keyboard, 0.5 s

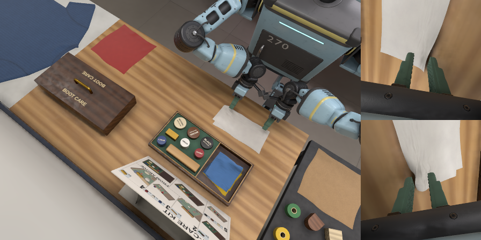R 306 927 513, -23 90 -36, -52 -43 -74, 24. L 450 928 409, -26 90 -36, 52 45 73, 24. Base. Camera 969, 5 91 42, 100 -6 0

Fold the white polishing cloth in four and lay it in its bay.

R> r35 i9 l6 z9 L> d1 r35 w1 i9 l6 z9
